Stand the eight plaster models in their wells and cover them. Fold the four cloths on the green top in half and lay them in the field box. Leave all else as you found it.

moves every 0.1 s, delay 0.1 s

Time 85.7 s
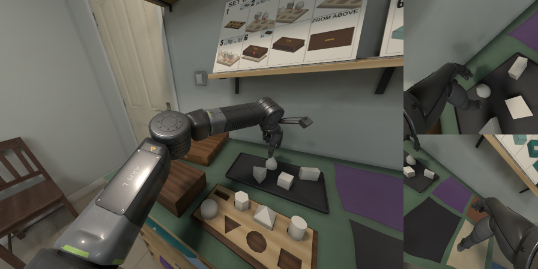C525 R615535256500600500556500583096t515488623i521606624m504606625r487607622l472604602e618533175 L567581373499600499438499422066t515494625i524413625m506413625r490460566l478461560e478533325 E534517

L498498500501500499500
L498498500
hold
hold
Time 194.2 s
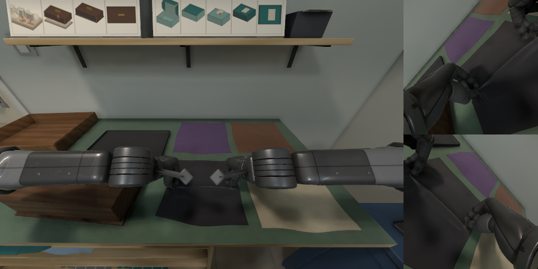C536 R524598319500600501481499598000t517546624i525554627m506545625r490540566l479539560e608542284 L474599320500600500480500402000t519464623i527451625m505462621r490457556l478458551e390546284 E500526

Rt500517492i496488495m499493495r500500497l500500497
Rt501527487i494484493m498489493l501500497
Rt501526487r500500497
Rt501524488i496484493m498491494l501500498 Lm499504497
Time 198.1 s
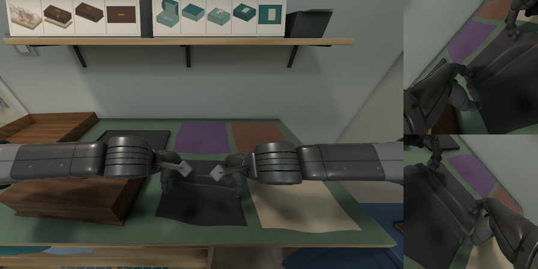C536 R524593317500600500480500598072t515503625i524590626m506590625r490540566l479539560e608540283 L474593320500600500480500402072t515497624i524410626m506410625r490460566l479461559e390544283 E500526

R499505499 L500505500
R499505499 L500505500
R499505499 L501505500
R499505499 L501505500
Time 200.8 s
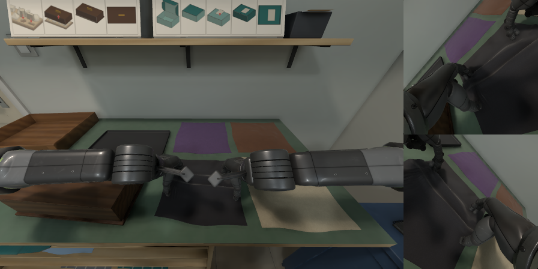C536 R523598318500600500480500598080t515499624i524596626m506592625r490540566l479539560e607542285 L474599321500600500480500402081t515500625i524404626m506405625r490460566l479461559e391547285 E500526

Rm501525498 Lt501519495i499493499m500480498
Rt500494499i500505499m500519497 Li500495499m500484498
Rt499501501m500510498 Lt500501500
Rm500504499 Lt499495502i500497499
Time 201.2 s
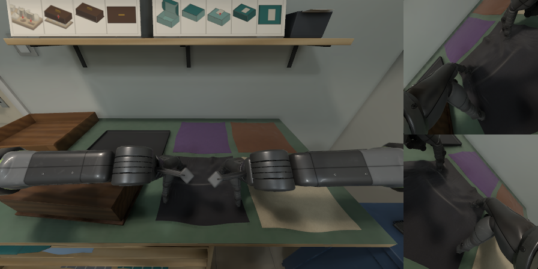C536 R523598318500600500480500598096t515485622i524605624m507618623r490540566l479539560e607543285 L474599321500600500480500402096t516518620i524395625m507384624r490460566l479461559e391547284 E500526

R500501499i500501500m500494502 L500500499i500498499m500506501
R500501499500500500500t500502501m500489502 L500501499m500509502
R500502499m500489502 Lt500497501
Rm500490502 L500502499t500496502m500508502
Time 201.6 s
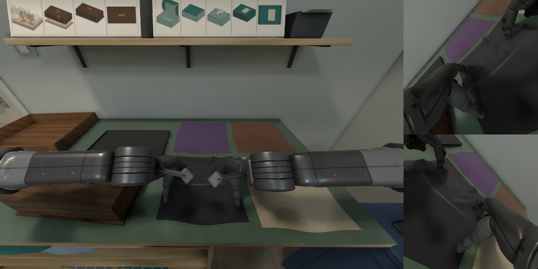C536 R523598318500600501480499598096t515486623i524606624m507613624r490540566l479539560e607543285 L474599321500600500480500402096t515515622i524394624m507387624r490460566l479461559e391547284 E500526

Rt500503501m500491502 Lm499509502
Rm500490502 Lt500495502m499510502
Rm499489502 Li500501501m499510502
Rt500504501m499489502 Lm500510502
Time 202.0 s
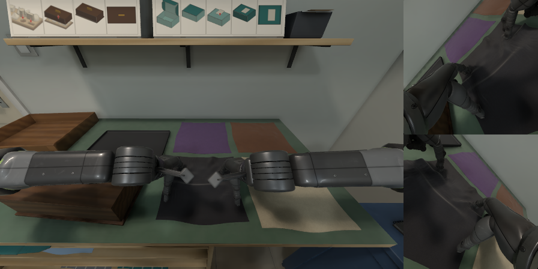C536 R523598318500600501480499598096t515486623i524606624m507610624r490540566l479539560e607543285 L474599321500600501480501402096t515514622i524393624m506390625r490460566l479461559e391547284 E500526

Rm499489502 Lt500495501m500510501
Rm500489502 Lm500510501
Rt500503501 L499502499
Rm500490502 Lt500495502m500508502
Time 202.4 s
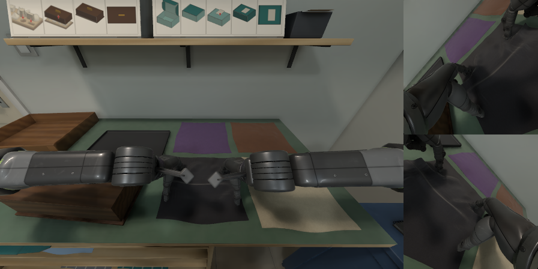C536 R523598318500600501480499598096t515488623i524606624m506607625r490540566l479539560e607543285 L474599321500600501480501402096t515512623i524395624m506394625r490460566l479461559e391547284 E500526

Rm500490502
R501502498
hold
Lm499506502
L500502498
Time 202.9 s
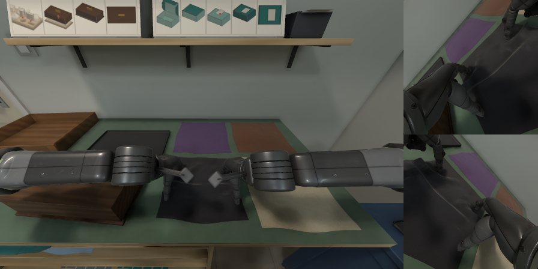C536 R523598318500600501480499598096t515489623i524606624m507605625r490540566l479539560e607543285 L474599321500600501480501402096t515511623i524395624m506395626r490460566l479461559e391547284 E500526

Rt500501500 Lt500497500m499505501
hold
Lt500499500
Rm499493501 Lm500504501
Rt499500500 Lt501500500
hold
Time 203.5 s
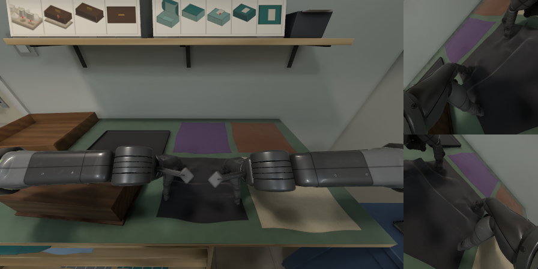C536 R523598318500600501480499598096t515489623i524606624m506605625r490540566l479539560e607543284 L474599321500600501480501402096t515510623i524395624m506395626r490460566l479461559e391547284 E500526

Rm499494501 Lt501499500
Rt500500499 Lt501498500
Lm500503500
Rm500495501
Rt500499500
hold
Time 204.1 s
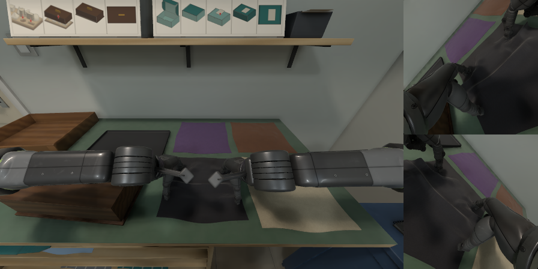C536 R523598318500600501480499598096t515489622i524606624m506605625r490540566l479539560e607543284 L474599321500600501480501402096t516509623i524395624m506394625r490460566l479461559e391547284 E500526

Rt500499501m499496501
Lm500503501
hold
hold
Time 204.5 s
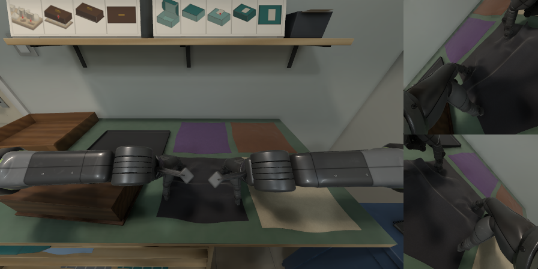C536 R523598318500600501480499598096t515488623i524606624m506605625r490540566l479539560e607543284 L474599321500600501480501402096t516509623i524395624m507394625r490460566l479461559e391547284 E500526

Rm500496501
Lt500499500m499502501
Rm500497501
hold
Lt500498501
hold
Lm500502501
R500499498t500499500m499497501 L500498499t500499500
R500494498 L500494499
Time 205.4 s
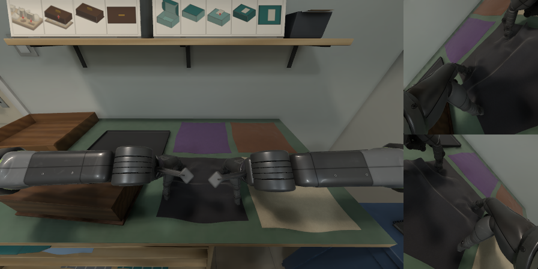C536 R523598318500600501480499598096t515488623i524606624m506606626r490540566l479539560e607543285 L474598321500600500480500402096t516508623i524395624m506394626r490460566l479461559e391547284 E500526

R500489498m499498501 L500489499500500500500t500501500
R500485498m500501500 L500484498t499504500m500499500
R500485498m501503499 L500484498m500498499
R500487499 L500487499t500503500
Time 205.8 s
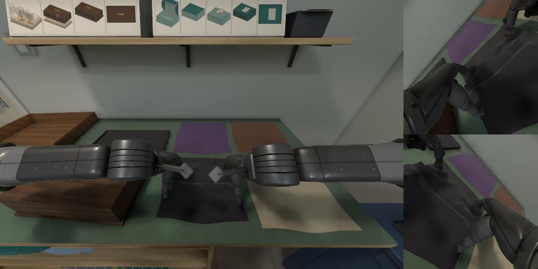C536 R523593317500600500480500598096t515487623i524606624m506605626r490540566l479539560e607540284 L474593320500600500480500402096t515511623i524395624m506395626r490460566l479461559e391544284 E500526

R500491500t500501500 L500492500
R500496500
L500499499
hold
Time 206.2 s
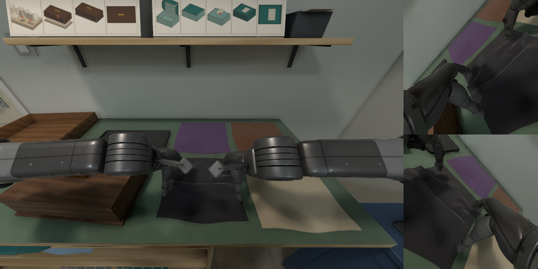C536 R523591317500600500480500598096t515488623i524606624m506606625r490540566l479539560e607539283 L474591321500600500480500402096t515512623i524395624m506394625r490460566l479461559e391543283 E500526

Rt500505502i500499501m500499500 Lt500497501i500503501m500501500
R500500499t500510502i500494501m500494500 L500500499t500492501i500509501m500507500
R500501500t500514501i500488501m500488500 L500501500t499487501i500514501m500512500
R500502501501500500500i500489500m500488500 L500502500t499487500i500512500m500512500
R500503502t500509499m500488500 L501503500t500488500i500510500m500512500
